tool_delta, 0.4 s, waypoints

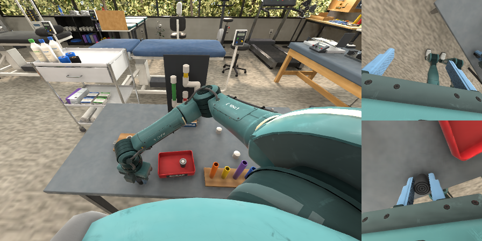R -167 559 229, 0 100 0, 97 0 -24, 30. L -501 260 55, 0 100 0, 82 0 57, 110. Base. Head -34 44. Camera 580, 0 69 72, 100 0 0

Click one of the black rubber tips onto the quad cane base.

R505506476500500500498 L500500500 B500500500
